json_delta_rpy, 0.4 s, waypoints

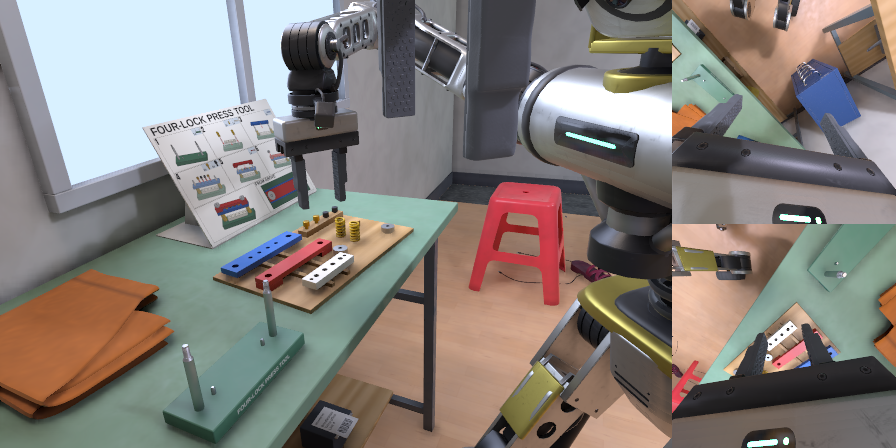R 367 -228 201, 0 0 -100, 97 23 0, 48. L 361 180 382, 0 0 -100, 0 100 0, 110. Base. Camera 462 421 424, -16 -91 -38, -98 20 -7

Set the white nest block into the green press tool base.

{"right": {"position": {"x": -10.1, "y": -55.2, "z": -60.6}, "rotation": {"roll": 0.2, "pitch": 0.0, "yaw": -28.5}}, "left": {"position": {"x": -0.1, "y": -0.1, "z": -0.1}}, "base": {"forward": -0.1, "left": 0.1, "turn_left": 0.0}}
